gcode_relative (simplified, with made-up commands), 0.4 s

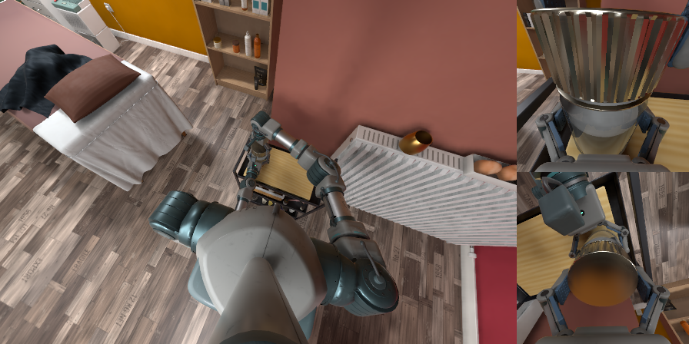R 466 160 944, 0 0 -100, 34 94 0, 91. L 479 161 865, 98 3 -17, 3 -100 0, 92. Base. Camera 40 20 1748, 34 12 -93, 33 -94 0

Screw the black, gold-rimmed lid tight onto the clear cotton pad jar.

T1 G91 G1 X-1.0 Y-0.7 Z-1.6 A0.3 B0.3 C-44.5 S75.0
T2 G91 G1 X0.0 Y0.0 Z0.0 A0.0 B0.0 C0.0 S79.0
